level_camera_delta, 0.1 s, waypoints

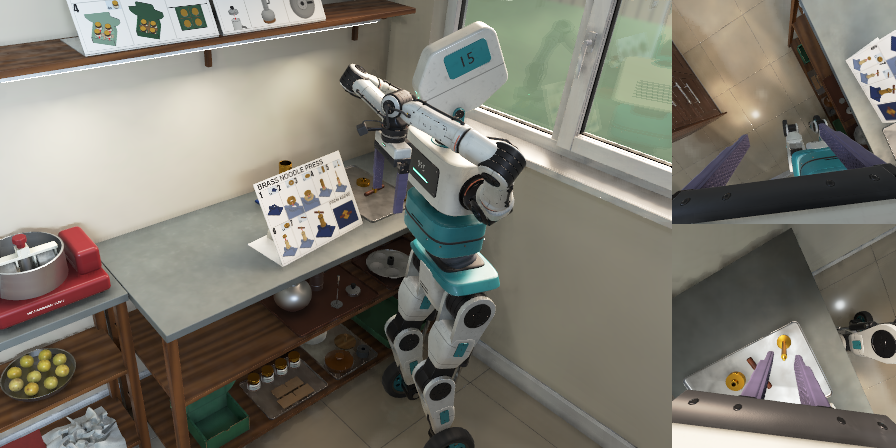R 339 1059 2195, 0 100 0, 8 0 -100, 38. L 175 770 1403, 0 100 0, -33 0 95, 128. Base. Camera 1222, 3 52 85, 100 -5 0

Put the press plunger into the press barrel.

R500518500 L501500500 B500500500
